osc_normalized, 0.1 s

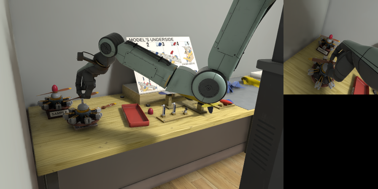R 420 479 915, -4 23 -97, 94 35 4, 5, tips 22 38 128, 24 71 131, 8 54 76, -14 51 67. Camera -414 446 1196, 92 -23 -31, -24 -97 2

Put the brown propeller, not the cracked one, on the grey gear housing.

[0.000, 0.000, -0.007, -0.009, 0.006, -0.014, 1.00, 0.000, 0.000, 0.000, 0.000, 0.000, 0.000, 0.000, 0.000, 0.000, 0.000, 0.000, 0.000]
